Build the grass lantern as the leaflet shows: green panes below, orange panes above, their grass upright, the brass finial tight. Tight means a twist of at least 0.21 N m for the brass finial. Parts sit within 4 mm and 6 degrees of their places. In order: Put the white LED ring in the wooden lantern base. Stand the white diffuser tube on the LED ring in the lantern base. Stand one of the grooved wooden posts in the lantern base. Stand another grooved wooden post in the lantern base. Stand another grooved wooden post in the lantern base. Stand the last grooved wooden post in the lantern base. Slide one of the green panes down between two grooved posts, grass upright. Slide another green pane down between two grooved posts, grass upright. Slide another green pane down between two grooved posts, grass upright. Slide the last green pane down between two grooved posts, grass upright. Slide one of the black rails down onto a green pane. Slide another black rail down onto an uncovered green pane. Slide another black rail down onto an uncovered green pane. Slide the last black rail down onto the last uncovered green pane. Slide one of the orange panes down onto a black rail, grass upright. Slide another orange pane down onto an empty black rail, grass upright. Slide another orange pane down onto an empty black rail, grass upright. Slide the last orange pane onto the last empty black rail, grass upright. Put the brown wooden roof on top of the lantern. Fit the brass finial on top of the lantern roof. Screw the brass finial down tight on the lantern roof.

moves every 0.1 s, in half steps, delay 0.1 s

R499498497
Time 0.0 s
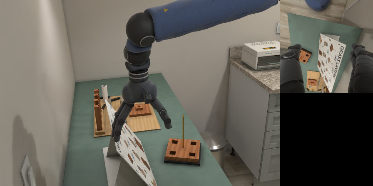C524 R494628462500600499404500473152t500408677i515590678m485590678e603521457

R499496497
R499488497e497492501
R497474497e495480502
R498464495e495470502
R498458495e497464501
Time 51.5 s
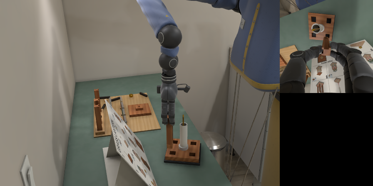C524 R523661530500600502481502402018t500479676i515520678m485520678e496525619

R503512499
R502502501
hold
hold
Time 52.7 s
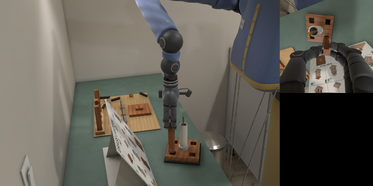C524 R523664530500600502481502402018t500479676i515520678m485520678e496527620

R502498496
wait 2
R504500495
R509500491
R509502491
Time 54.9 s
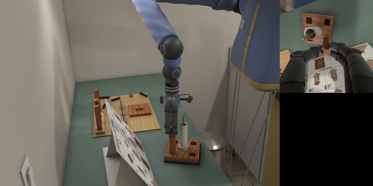C524 R524671529500600500481500402018t500479676i515520678m485520678e495532619

hold
hold
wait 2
Rt500510497i500491497m500493498
R501498498t500503499i500497499m500498499
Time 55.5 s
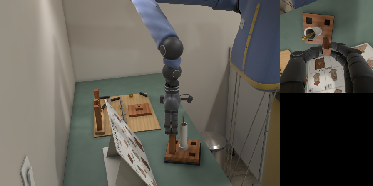C524 R524671529500600500481500402018t500479676i515520678m485520678e495532619

Rt500499500i500501500m500501500
Rt500498500i500502500m500502500
Rt500497500i500503500m500503500
Rt500496500i500505500m500505500
Rt500493500i500507500m500506500
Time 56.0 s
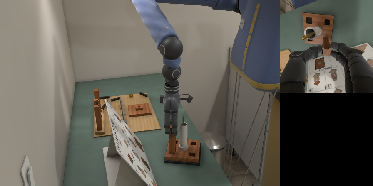C524 R524671529500600500481500402024t500476676i515522678m485522678e495532619

Rt500495500i500505500
hold
hold
hold
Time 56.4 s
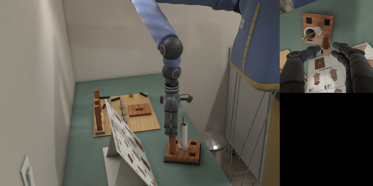C524 R524671529500600500481500402035t500470677i515528678m485528678e495532619

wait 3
R503494499
R503480499
R500464500
R488450508
R471444520500502500500e504456539
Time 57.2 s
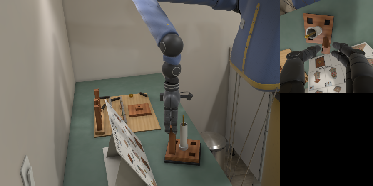C524 R524665530500600499481499402035t500470677i515528678m485528678e495527622

R444446538500510500500
R422450553501520498500
R409458562501530498500
R406464563502538501500e501486581
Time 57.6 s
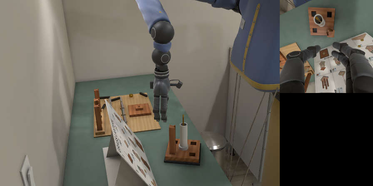C524 R509654540500600499470499404035t500470677i515528678m485528678e495520639

R406468563502540501500e504486574
R405470561502540501500e504492570
R407472562502540501500e505496563
R406472563502542501500e505498562
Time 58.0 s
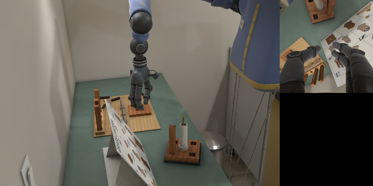C524 R488647554500600500442500418035t500470677i515528678m485528678e497517655

R406472563502542501500e507498558
R406472563501540503500e507500549
R406472563501540503500e506502544
R404474563501540503500e505504537
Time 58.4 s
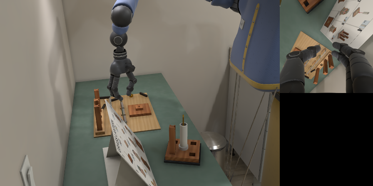C524 R466641569500600500420500440035t500470677i515528678m485528678e498517667

R407484562502540501500e503510528
R410496559502538501500e498520519
R419512554501534503500e495528515
R431528546501530503500e492534508
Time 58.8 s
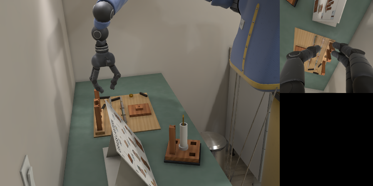C524 R445639584501600500406501467035t500470677i515528678m485528678e499520673

R447548536501524503500e489542500
R460562526501520503500e487548494
R477572516501512503500
R490570507501504503500
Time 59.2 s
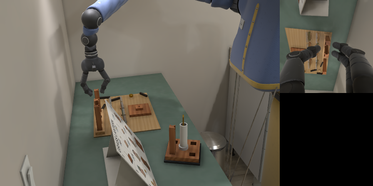C524 R433651592501600500401501485035t500470677i515528678m485528678e496529673

R497552501
R503530497499500502500
R503510497
hold
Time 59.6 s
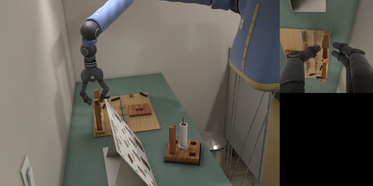C524 R432661593500600500401500486035t500470677i515528678m485528678e495535673

hold
hold
hold
hold
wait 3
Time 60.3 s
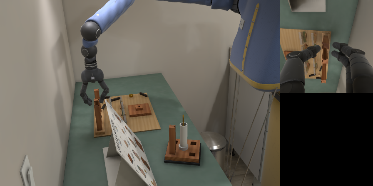C524 R432661592500600500401500486035t500470677i515528678m485528678e495535673

hold
R503496497
hold
R503496497
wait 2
R503506497
R505518498
R505532498e494522489
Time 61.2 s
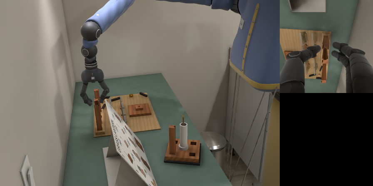C524 R432663592500600500401500486035t500470677i515528678m485528678e495537672

R503538497e494526489
R503530497e495524491
R504518500
R503506499
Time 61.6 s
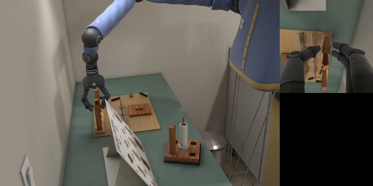C524 R433670592500600500401500486035t500470677i515528678m485528678e494540671

hold
hold
Rt500504500i500495500m500496500
Rt500505500i500494500m500495500
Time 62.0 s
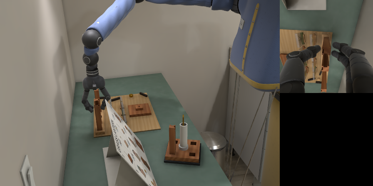C524 R433671592500600500401500486034t500471677i515528678m485527678e494540671

hold
Rt500505500i500494500m500495500
Rt500505500i500494500m500495500
Rt500505500i500494500m500495500
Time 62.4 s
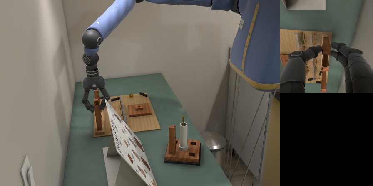C524 R433671592500600500401500486022t500477677i515521679m485522678e494540671

Rt500499500i500499499m500499500
Rt500505498i500495498m500497499
Rt500511495i500491496m500493497
Rt500516494i500488496m500490496
hold
Ri500488496
hold
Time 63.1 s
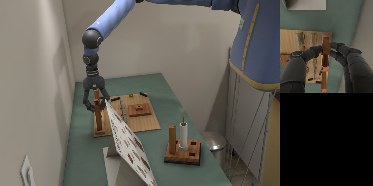C524 R433671592500600500401500486018t500479676i515519678m485520677e494540671

hold
R503484497
R503466497
R508440497
R515420491e506458501
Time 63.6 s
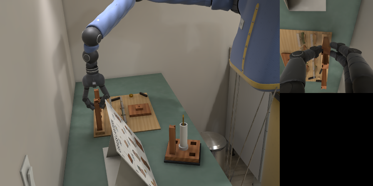C524 R433664592500600500401500486018t500479676i515519678m485520677e495537673

R534406478501494498500e510444498
R557404466501488498500e512442499
R573414454501484498500e511448496
R585426446501478498500e509452489
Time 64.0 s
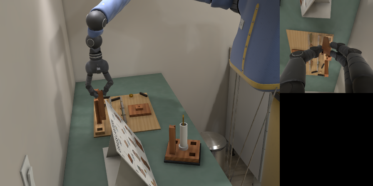C524 R447643584499600500403499476018t500479676i515519678m485520677e498523674

R593438443501474498500
R599446441501472498500
R602454438501470498500
R602458438502470496500e504468467
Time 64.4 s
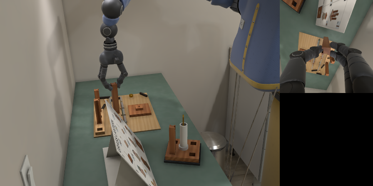C524 R465633573499600500409499458018t500479676i515519678m485520677e500514671

R602458438502472496500e505466465
R603458436501472498500e504470462
R603458436499470497500e505472459
R602460438499470497500e506472457
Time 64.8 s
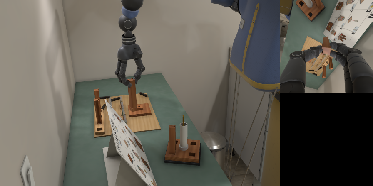C524 R487624560499600500421500439018t500479676i515519678m485520677e501505662

R602458438501472498500e506470452
R603458436502472496500e505474445
R603460436502472496500e507472444
R602462438499470497500e510474443
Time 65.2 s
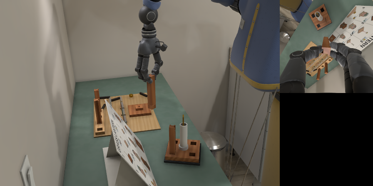C524 R512614545500600501438501421018t500479676i515519678m485520677e504498649

R599470441499472497500e510480439
R593484443499474497500e508486438
R586508449499476497500
R578530454501478498500
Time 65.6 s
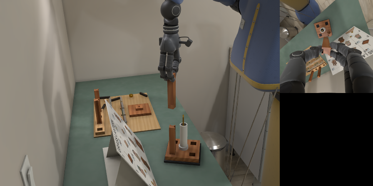C524 R530612534500600501453500412018t500479676i515519678m485520677e506494634

R568556460501478498500
R557578464499476497500e486548437
R545598472499474497500e484560443
R535610481498474499500e482572448
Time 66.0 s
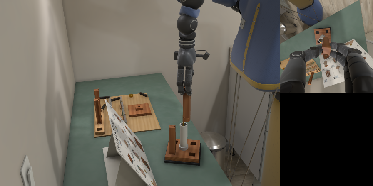C524 R542629527501600501470502405018t500479676i515519678m485520677e503503619

R525614487498480499500e481580454
R517612492498486499500e481582463
R509602495499492502500
R505584498
